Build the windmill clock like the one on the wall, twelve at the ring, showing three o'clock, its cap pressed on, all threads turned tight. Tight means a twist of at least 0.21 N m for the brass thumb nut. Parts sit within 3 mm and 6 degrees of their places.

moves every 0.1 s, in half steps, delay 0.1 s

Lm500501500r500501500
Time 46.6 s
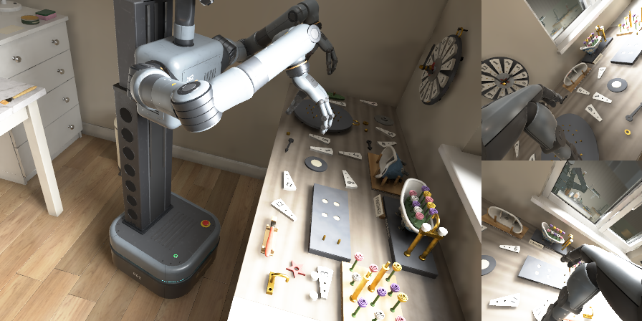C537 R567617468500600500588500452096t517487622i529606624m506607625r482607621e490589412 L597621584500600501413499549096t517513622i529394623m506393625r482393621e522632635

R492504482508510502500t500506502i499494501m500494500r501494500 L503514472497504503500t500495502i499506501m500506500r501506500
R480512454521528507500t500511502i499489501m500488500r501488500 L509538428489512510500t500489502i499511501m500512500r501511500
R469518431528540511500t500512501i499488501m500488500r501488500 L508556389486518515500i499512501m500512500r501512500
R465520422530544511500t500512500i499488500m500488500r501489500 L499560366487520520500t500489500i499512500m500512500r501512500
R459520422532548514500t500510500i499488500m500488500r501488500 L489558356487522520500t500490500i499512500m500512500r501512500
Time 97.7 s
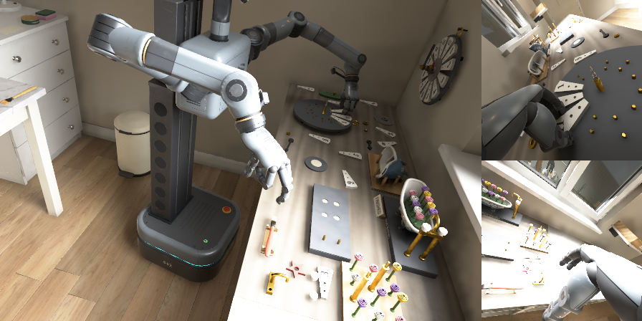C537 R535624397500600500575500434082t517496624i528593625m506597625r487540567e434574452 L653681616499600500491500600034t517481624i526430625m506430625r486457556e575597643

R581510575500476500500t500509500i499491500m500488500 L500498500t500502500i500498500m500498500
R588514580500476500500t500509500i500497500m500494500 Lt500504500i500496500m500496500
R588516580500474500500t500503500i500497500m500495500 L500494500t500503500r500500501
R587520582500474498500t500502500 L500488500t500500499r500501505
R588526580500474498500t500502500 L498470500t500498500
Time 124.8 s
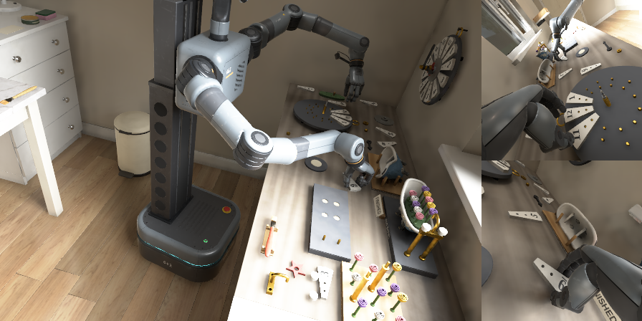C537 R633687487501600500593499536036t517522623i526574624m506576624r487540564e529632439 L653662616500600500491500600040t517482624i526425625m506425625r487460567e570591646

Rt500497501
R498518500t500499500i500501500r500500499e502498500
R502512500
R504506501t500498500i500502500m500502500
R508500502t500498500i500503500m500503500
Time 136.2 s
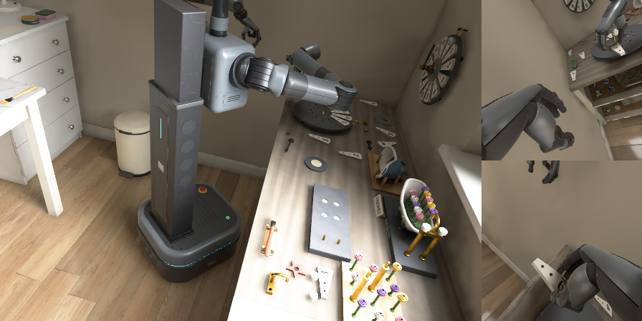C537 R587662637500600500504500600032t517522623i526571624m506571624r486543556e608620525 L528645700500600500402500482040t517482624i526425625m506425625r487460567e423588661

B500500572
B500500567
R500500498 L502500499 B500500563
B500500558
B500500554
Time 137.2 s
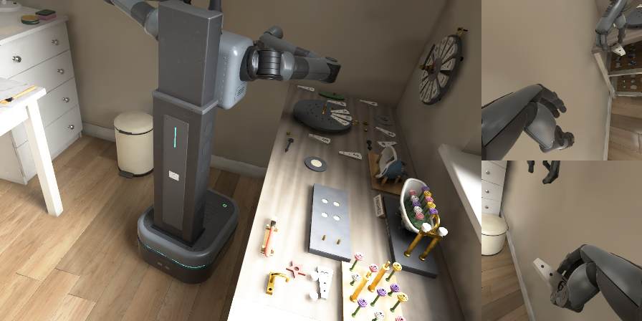C537 R540662673500600500461500592032t517522623i526571624m506571624r486543556e607620581 L459645705500600500419500442040t517482624i526425625m506425625r487460567e381588624

L502500500 B500500516
R502500499 L504500501 B500500510
hold
hold
hold
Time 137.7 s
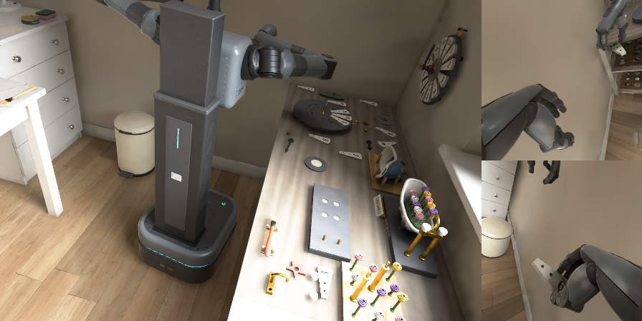C537 R533662676500600500456500590032t517522623i526571624m506571624r486543556e605620587 L451645703500600500422500437040t517482624i526425625m506425625r487460567e377588618

R512500495500496500500 B500500500
R527500488500492500500
R557500476500484500500
R584500466500476500500
R602500458500470500500
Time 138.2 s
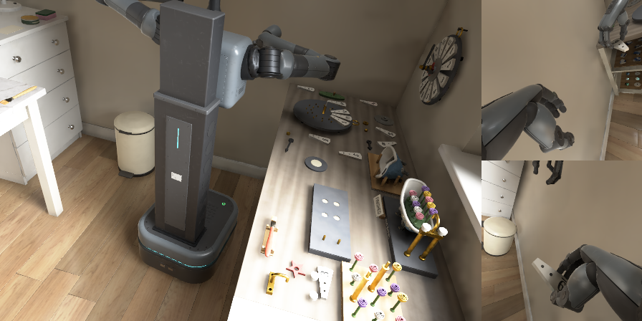C537 R539663673500600500450500587032t517522623i526571624m506571624r486543556e608619582 L451645703500600500422500437040t517482624i526425625m506425625r487460567e377588618

R609502456500468500500
R609504456498468500500
R609506456498468500500
R609506456498468500500
R609508456498468501500
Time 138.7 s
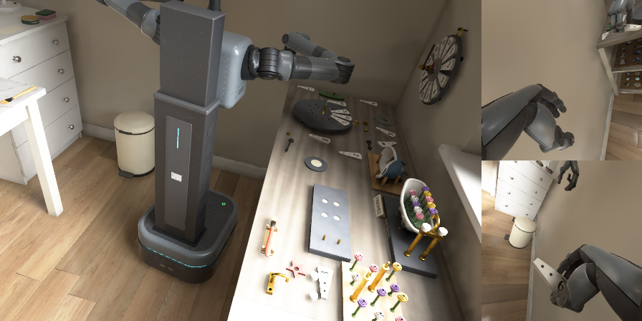C537 R568663662500600501427500569032t517522623i526571624m506571624r486543556e615613562 L451645703500600500422500437040t517482624i526425625m506425625r487460567e377588618

R609508456498468501500e502490474
R610510454498468500500
R610510454498468500500
R610514454498468500500
R611514456498468500500
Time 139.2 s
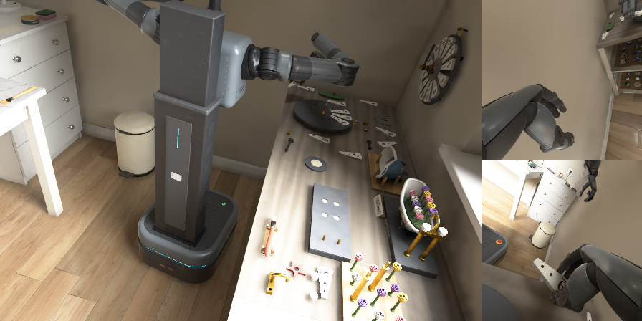C537 R601666648500600501409499541032t517522623i526571624m506571624r486543556e615611554 L451645703500600500422500437040t517482624i526425625m506425625r487460567e377587618

R609516456498466500500
R605516455496468499500e498512526
R600518458496470499500e496510534
R578524467498476500500
R551528477498484500500
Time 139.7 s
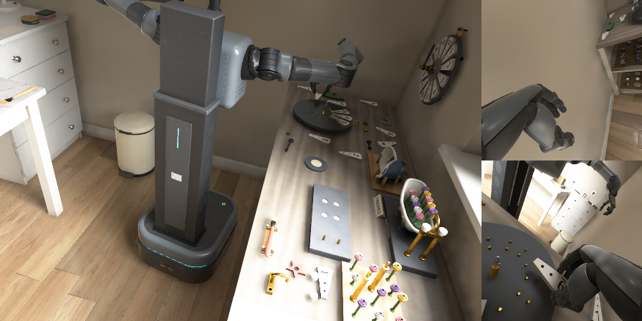C537 R627670638499600501401499516032t517522623i526571624m506571624r486543556e615614558 L451645703500600500422500437040t517482624i526425625m506425625r487460567e377587618

R527522488497492497500
R511512496
R500506500
hold
hold
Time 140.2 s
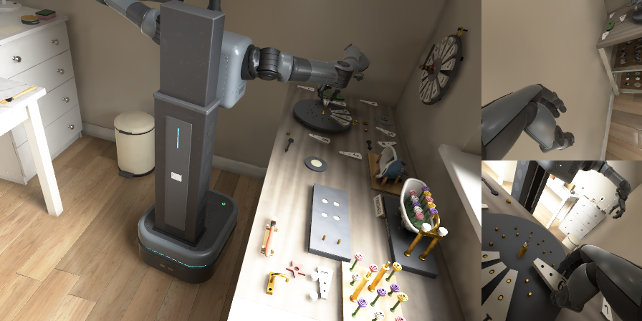C537 R634674635500600500400500508032t517522623i526571624m506571624r486543556e614617562 L451645703500600500422500437040t517482624i526425625m506425625r487460567e377587618

hold
R500504502
R499508506500502500500
R500514508
R501518506500502500500
R499518504
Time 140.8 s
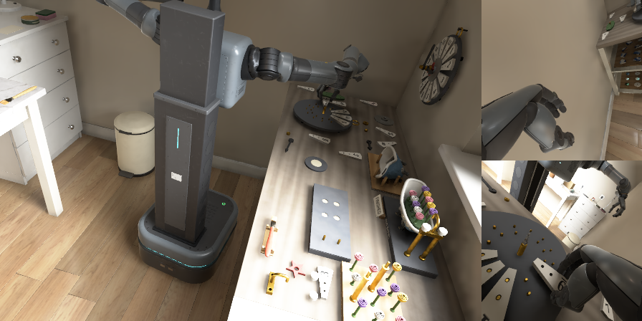C537 R634676636500600500400500509032t517522623i526571624m506571624r486543556e614618563 L451645703500600500422500437040t517482624i526425625m506425625r487460567e377587618

R500514500
R500510500
R500506500
hold
hold
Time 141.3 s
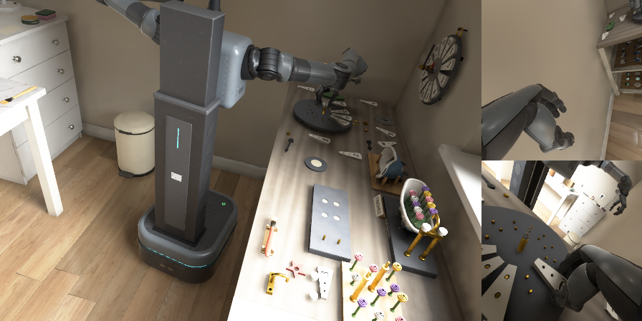C537 R634679636500600500400500510031t518523623i526569624m506571624r486543556e614619564 L451645703500600500422500437040t517482624i526425625m506425625r487460567e377587618

R500504500
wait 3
Rt501524493i499489498
hold
hold
R502504500500508502500
R502504499500514502500
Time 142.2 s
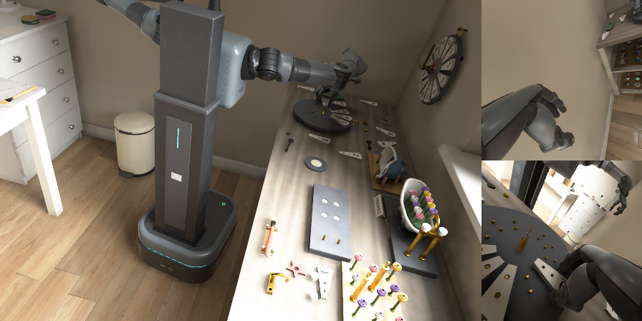C537 R634679636500600500401500510031t518523623i526569625m506571624r486543556e614619564 L451645703500600500422500437040t517482624i526425625m506425625r487460567e377587618

R502504499500510500500
hold
hold
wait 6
R502496500
R502488500
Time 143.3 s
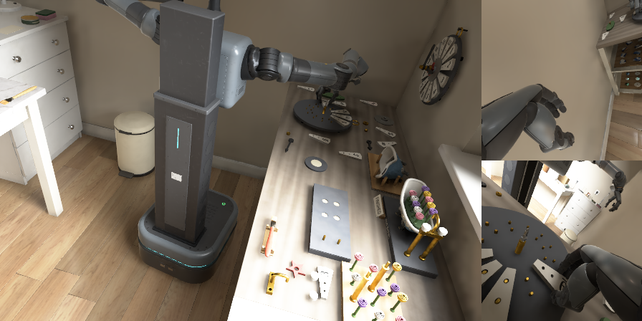C537 R634679636500600499401500516031t517523623i526569625m506572624r486543556e614619562 L451645703500600500422500437040t517482624i526425625m506425625r487460567e377587618

R500482502
R500480502
R500488500
hold
hold
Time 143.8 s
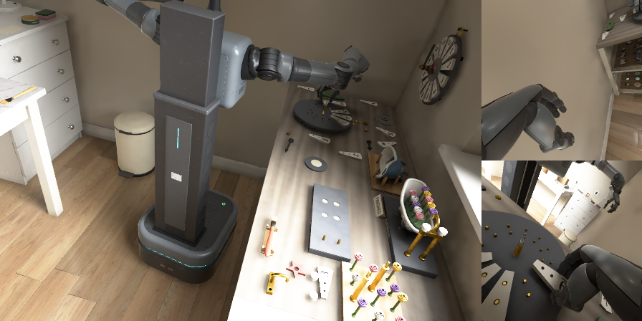C537 R634676636500600499401500516031t517523623i526569625m506572624r486543556e614618562 L451645703500600500422500437040t517482624i526425625m506425625r487460567e377587618

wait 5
R498500500
hold
hold
hold
R500502500504504501500
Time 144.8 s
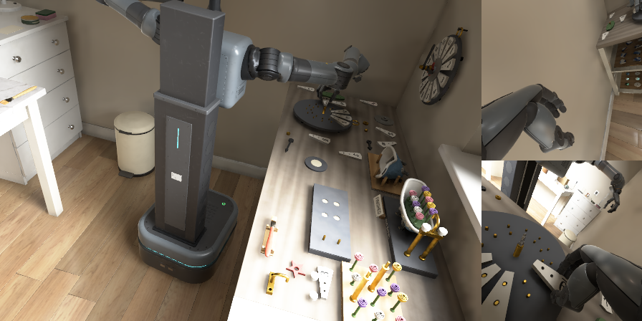C537 R634676636500600499401500516031t517523623i526569625m506572624r486543556e614618562 L451645703500600500422500437040t517482624i526425625m506425625r487460567e377587618

R499506498508506502500
R499512496508506502500t501524493
R499516498
R500514498502502500500
R500510500
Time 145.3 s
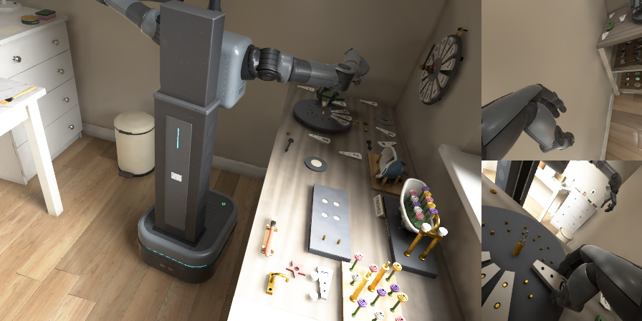C537 R634678636499600504402498520031t517523623i526569625m506572624r486543556e615618559 L451645703500600500422500437040t517482624i526425625m506425625r487460567e377587618

hold
hold
hold
Rt501512498i500495499m500493498
Rt501500500i500500501m500499500
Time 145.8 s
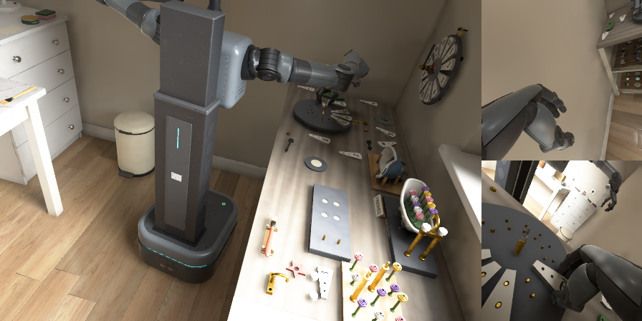C537 R634680636499600504402498520031t516523623i526569625m506572624r486543556e615619558 L451645703500600500422500437040t517482624i526425625m506425625r487460567e377587618

Rt500499500i500501500m500501500
Rt500499500i500502500m500502500
Rt500499500i500502500m500502500
R500500500i500502500m500502500
hold
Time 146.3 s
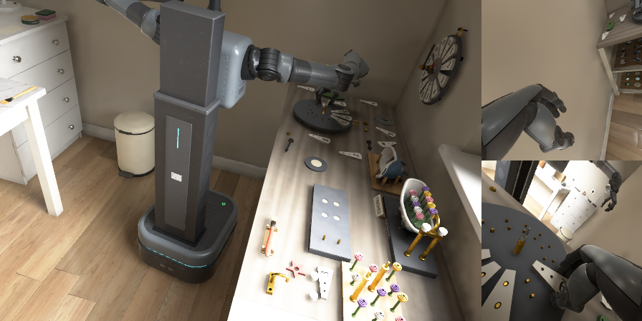C537 R634680636498600504402498520036t516520624i526571625m506574625r486543556e615619558 L451645703500600500422500437040t517482624i526425625m506425625r487460567e377587618

Rm500499500
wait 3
R500498500
R500496500
R500492500
R498482508500508500500
R497466522500520498500t500499500i500501500r500499501
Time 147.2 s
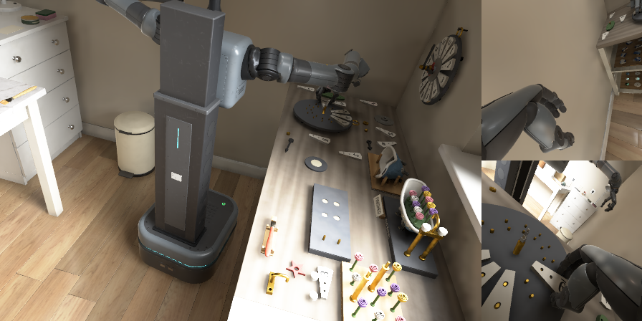C537 R634678636499600504402498521037t516520624i526573625m506574625r486543556e615618558 L451645703500600500422500437040t517482624i526425625m506425625r487460567e377587618

R494460544499540498500r500499505e502480499
R490466570498562500500t501500500r500499505e501482502
R490480586498578500500r500499505e500488498
R491492592500584500500r500499505e500490498
R490498594500588500500r500499505
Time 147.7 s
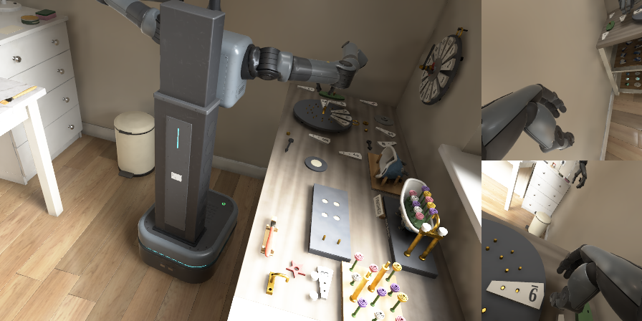C537 R632671650501600502421499561038t517519624i526573625m506574625r487542561e615615558 L451645703500600500422500437040t517482624i526425625m506425625r487460567e378587618

R490500594500588500500r500499504
R486500593500584500500
R487500589502580500500
R489500573502564500500
R493500546502542499500
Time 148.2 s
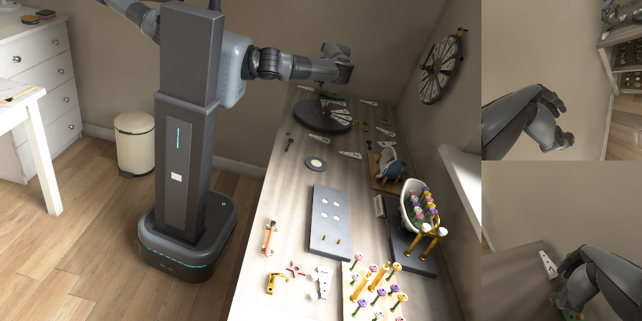C537 R629670677500600499494501600038t517519624i526573625m506574625r487540567e614614567 L451645703500600500422500437040t517482624i526425625m506425625r487460567e377588618

R497502522502522499500
R498502508
R500500502500502500500
R500500500
hold
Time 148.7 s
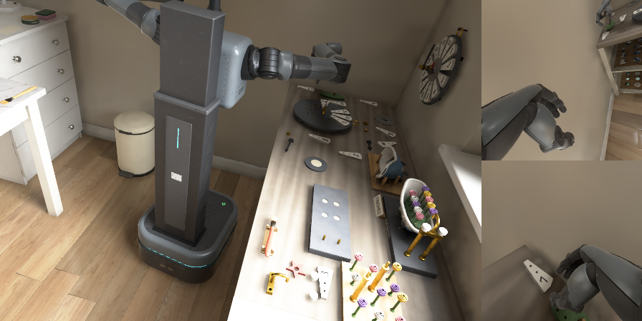C537 R628670681500600500509500600038t517519624i526573625m506574625r487540567e613615569 L451645703500600500422500437040t517482624i526425625m506425625r487460567e377588618

hold
hold
R500504500t500498500i500503500m500502500
R498508501t500492500i501508500m500508500
R493514503t500487500i501513500m500513500
R491518504t500488500i501512500m500512500
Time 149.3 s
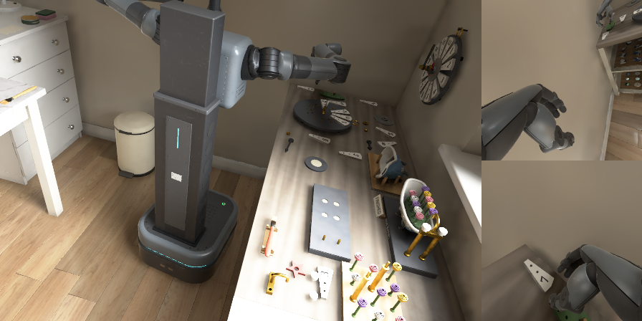C537 R628672682500600500509500600048t517515624i526579625m506579625r487540567e613615569 L451645703500600500422500437040t517482624i526425625m506425625r487460567e377588618

R490520506
R492520506e498500508
R492520506e498504510
R492518506e497508503
R490520506
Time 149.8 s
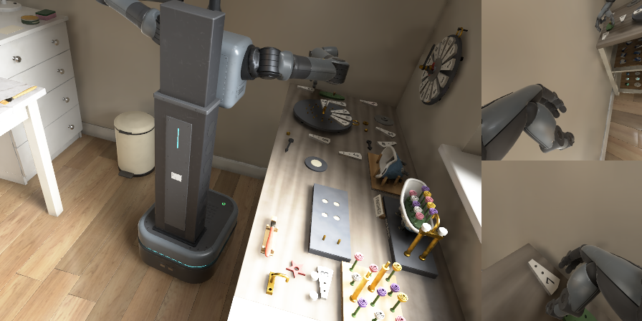C537 R625677683500600500509500600067t517505624i527588625m506588625r487540567e613617571 L451645703500600500422500437040t517482624i526425625m506425625r487460567e377587618

R492520506
R493524504
R493528503
R496532501
R498534500
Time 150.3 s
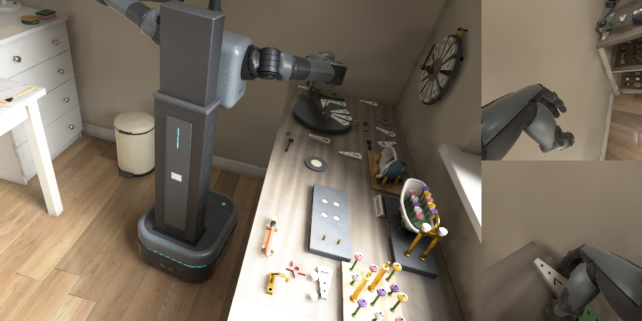C537 R623684685500600500509500600067t517505624i527589625m506588625r487540567e612620572 L451645703500600500422500437040t517482624i526425625m506425625r487460567e377588618

R500524500
R502512500
R500508498
Ri500500499
R500508500498502500500
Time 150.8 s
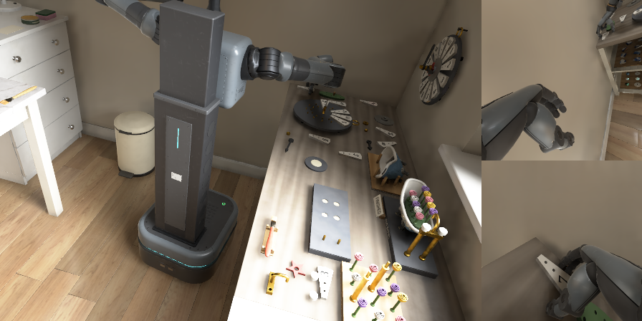C537 R623687685500600501509499600067t517505624i527589625m506588624r487540567e611622573 L451645703500600500422501437040t517482624i526425625m506425625r487460567e377588618

Rm500502500
hold
R502506499t500503500i500496500m500498500
R502502500t500505500i499494500m500495500
R501496504i499494500
R501496506t500505500i499494500m500495500
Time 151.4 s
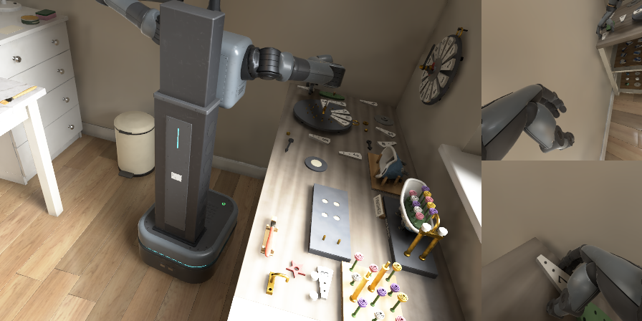C537 R623687685500600500510500600060t517508624i527584624m506585624r487540567e611622573 L451645703500600500422500437040t517482624i526425625m506425625r487460567e377588618

R501498506t500505500i499495500m500495500
R501498504i499495500m500495500
R501498502t500504500i500495500m500495500
Rt500504500i500495500m500496500
Rt500504500i500496500m500496500
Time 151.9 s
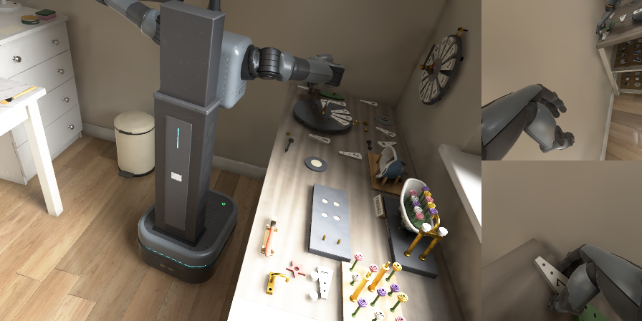C537 R624687686500600500510500600046t517514624i526576624m506577624r487540567e611623574 L451645703500600500422500437040t517482624i526425625m506425625r487460567e377588618

Rt500504500i500496500m500496500
Rt500504500i500496500m500496500
R500502500t500504500i500496500m500496500
R500504500t500504500i500496500m500496500
R500506500t500499500i500499500m500496500
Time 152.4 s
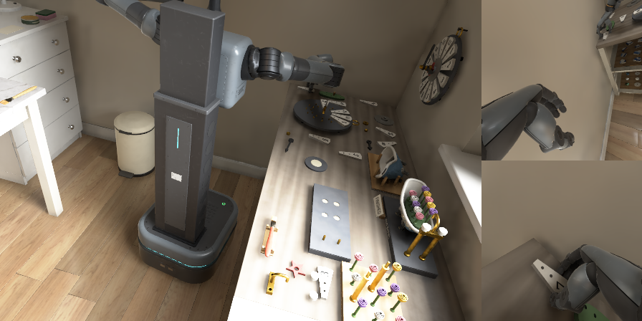C537 R624687686500600500510500600035t517519624i526570624m506571624r487540567e611623575 L451645703500600500422500437040t517482624i526425625m506425625r487460567e377588618

R500508500t500505499i500499500m500499500
Rt501516497i500495499m500495498r500500498
Rt502526494i499490498m500491497r500500497
R500506498t502526493i499488497m500489496
Rt502526493i499487497m500487496r500500497
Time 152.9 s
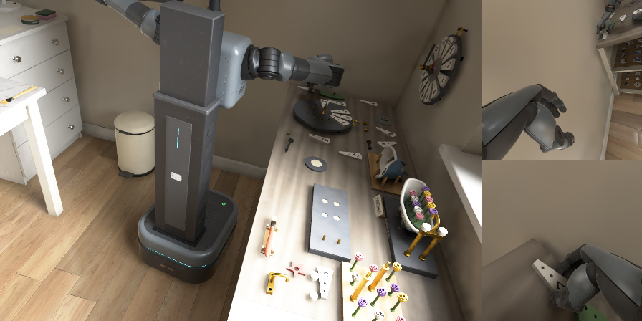C537 R624687687500600500510500600032t517522623i526570624m506571624r487540564e611623575 L451645703500600500422500437040t517482624i526425625m506425625r487460567e377588618

R498504500i499486497r500500497
Rr500500497
Rt503525493r500500497
hold
Rr500501497
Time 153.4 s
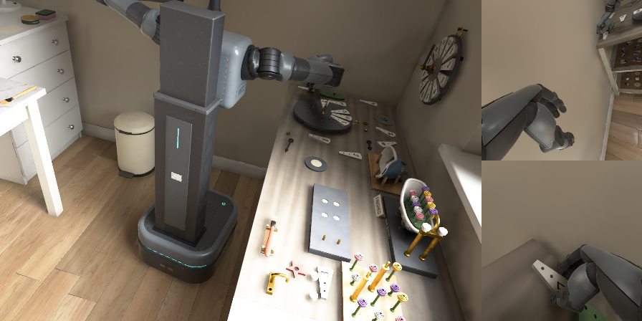C537 R624687687500600500510500599031t516522623i526569625m506570624r487540560e611623575 L451645703500600500422500437040t517482624i526425625m506425625r487460567e377588618

hold
R500504498
R500500498t504526493r500501499
R499492496500496500500
R497468487500482500500
R494446474500466500500
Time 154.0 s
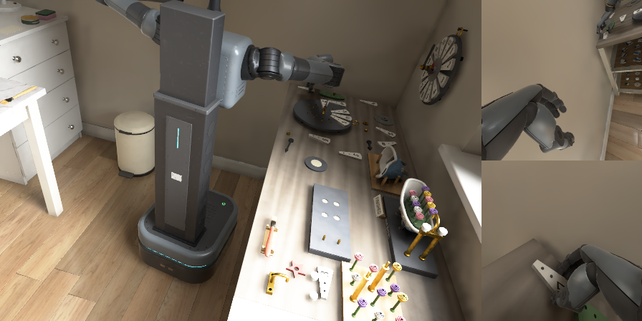C537 R623687686500600500509500600031t517522623i525569625m506570624r487542557e611623574 L451645703500600500422500437040t517482624i526425625m506425625r487460567e377588618

R488436454498442500500
R484436439498422501500
R482452430498408501500
R479474423500398502500
R478490421499394504500e498504510
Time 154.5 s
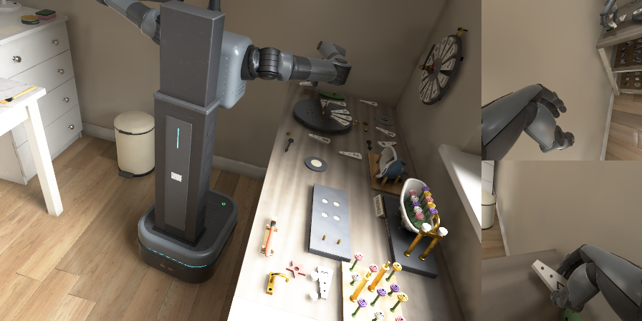C537 R620672673501600500452501588031t517522623i526569625m506570624r487542557e614616567 L451645703500600500422500437040t517482624i526425625m506425625r487460567e377588618

R478496419497394503500e496500518
R478498419498394501500
R478500419498396501500
R478498419496394501500
R478500419496394501500
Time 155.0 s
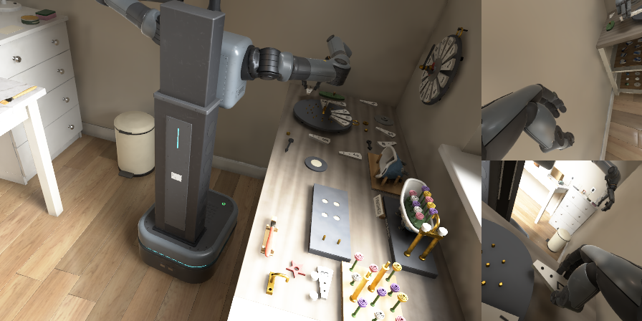C537 R614671649501600501400501499031t517522623i526569625m506570624r487542557e613617569 L451645703500600500422500437040t517482624i526425625m506425625r487460567e377588618

R478502421496396501500e502494492
R481502426498400500500e506470485
R486508439498420500500e506460485
R490516456496444501500e504476491
R493516476498470501500
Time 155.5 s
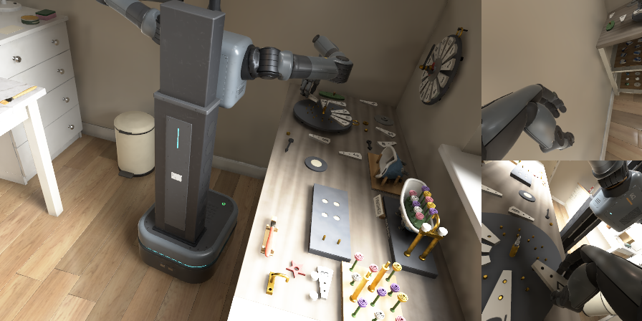C537 R609672631500600501432501427031t517522623i526569625m506570624r487542557e614612566 L451645703500600500422500437040t517482624i526425625m506425625r487460567e377587618

R498514491498488500500
hold
hold
hold
R499508498498506501500
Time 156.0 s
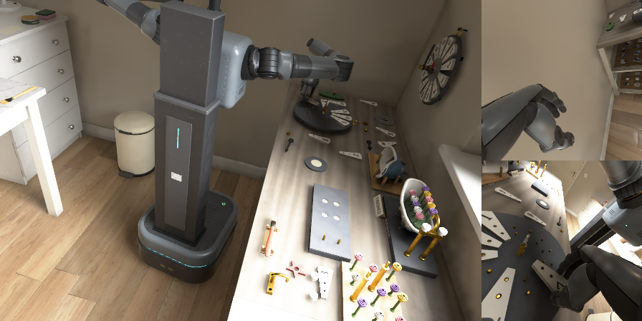C537 R608675628500600500443500418031t517522623i526569625m506570624r487542557e614612565 L451645703500600500422500437040t517482624i526425625m506425625r487460567e377588618

R499516496498510501500
R500520498500510502500
R500520498500506500500
R500516500
R500510500
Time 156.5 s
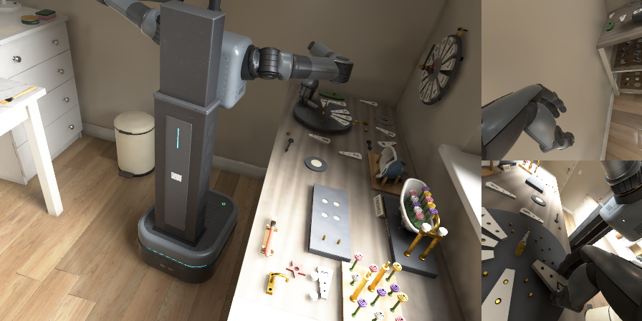C537 R608679628499600499438499422030t517522624i525568625m506570625r487542557e614614565 L451645703500600500422500437040t517482624i526425625m506425625r487460567e377588618

hold
hold
hold
Rt501519495i499491497m500490496
Rt500506499i500497499m500496499
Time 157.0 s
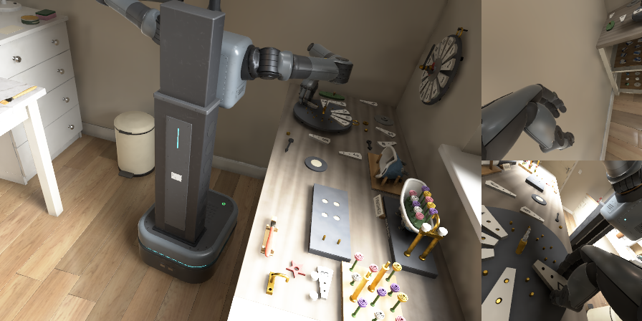C537 R608680628499600499438499422030t518522624i525568625m506570625r487542557e614614565 L451645703500600500422500437040t517482624i526425625m506425625r487460567e377588618

Rt500499500i500501500m500501500
Rt500499500i500501500m500501500
Rt500499500i500502500m500502500
Rt500498500i500502500m500502500
Rt500497500i500503500m500503500
hold
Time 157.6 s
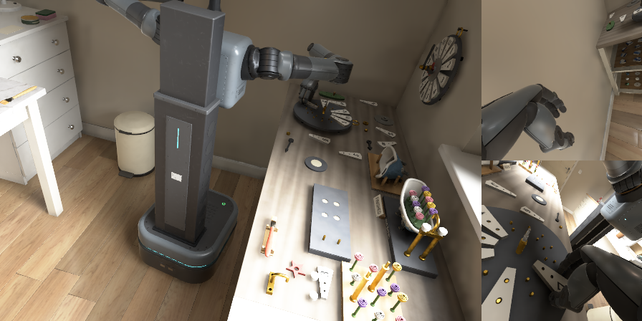C537 R608680628499600499438499422037t518519624i526571625m506573625r487542557e614614565 L451645703500600500422500437040t517482624i526425625m506425625r487460567e377588618

Rt499500500i500503500m500501500r500499504
Rr500499505
Ri500501500r500499505
Rr500499505
R500498500r500499505
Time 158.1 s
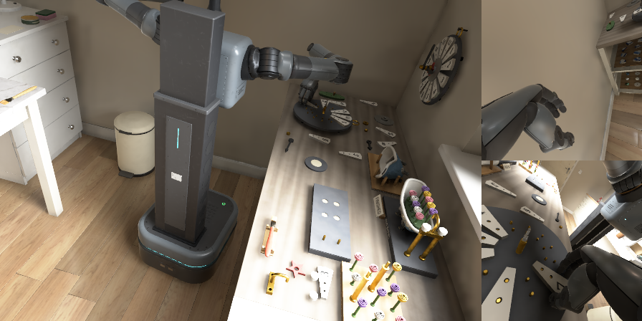C537 R608680628499600499438499422040t517518624i526575625m506575625r487541562e614614565 L451645703500600500422500437040t517482624i526425625m506425625r487460567e377588618

R500494500
R502488499500504500500
R508470492500518500500
R520448484500536500500
R535430473500562500500
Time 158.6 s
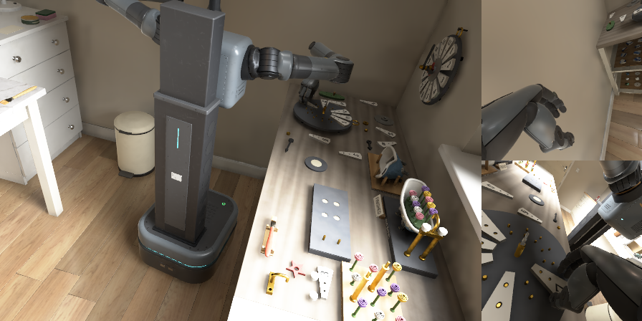C537 R609675627499600499431499428040t517519624i526575625m506575625r487540567e615611562 L451645703500600500422500437040t517482624i526425625m506425625r487460567e377588618

R548420462502584500500
R556426456502596500500
R558440454500602500500
R556464456500604500500
R556482456500604500500
